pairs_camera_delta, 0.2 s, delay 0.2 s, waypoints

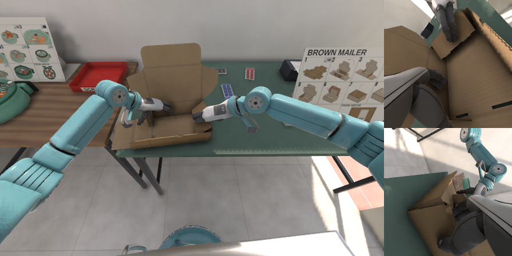R 57 -31 601, -20 17 97, -98 5 -21, 36, tips 14 30 123, 19 83 125, 4 80 124. L -152 -39 627, -9 48 87, -85 42 -32, 96, tips 5 24 117, 23 -112 119, 5 -109 123. Base. Camera 512, 0 -60 -80

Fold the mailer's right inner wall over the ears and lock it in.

R: position x=+2 y=+7 z=+5 rotation rx=-0.4 ry=+0.5 rz=-1.1 grip=-14 thumb thumb_x=-1 thumb_y=+9 thumb_z=-2 index index_x=+2 index_y=-15 index_z=-1 middle middle_x=+0 middle_y=+0 middle_z=+0 | L: position x=+2 y=-17 z=-36 rotation rx=+0.3 ry=+0.3 rz=+0.4 thumb thumb_x=+0 thumb_y=+0 thumb_z=+0 index index_x=+0 index_y=-4 index_z=-1 middle middle_x=-2 middle_y=-15 middle_z=-5 | base forward=+0 left=+0 turn_left=+0.0
